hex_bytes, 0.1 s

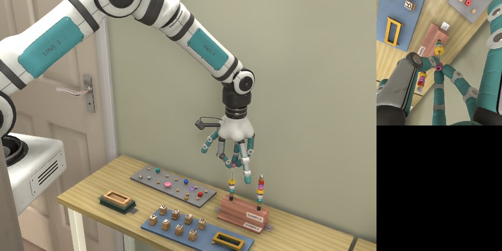R 130 648 1076, 0 100 0, 83 0 56, 11, tips 0 -14 146, 98 -32 140, 8 10 147, -8 11 147, -98 -32 141. Base. Camera 832, 0 44 90, 100 0 0

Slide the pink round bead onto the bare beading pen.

808801823800800800FFF800800800800800800800800800800800800800800800800800800
